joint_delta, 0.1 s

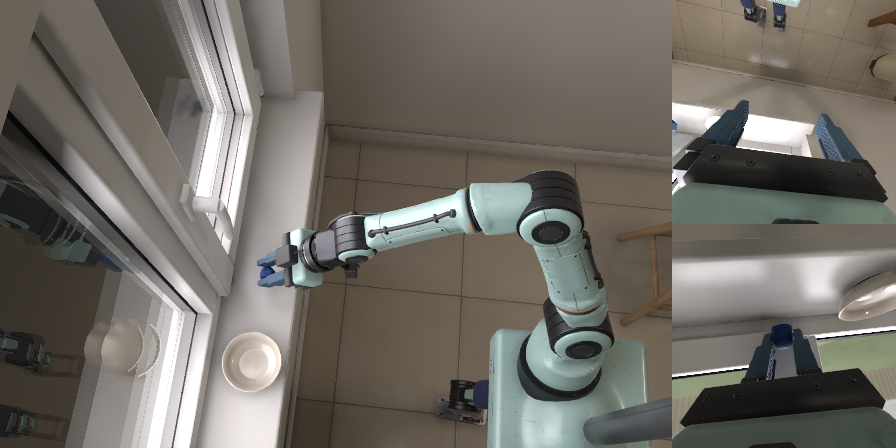R joints -5 14 -4 102 -22 16 0, 543 -206 1064, 70 13 -71, -19 98 -1, 27. L joints -22 5 7 70 -22 109 21, 312 174 1269, 0 0 -100, 0 100 0, 94. Torso joints 336. Camera 380 107 2220, 4 -34 -94, -99 -11 0

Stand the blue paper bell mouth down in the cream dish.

R477527551497508506467499
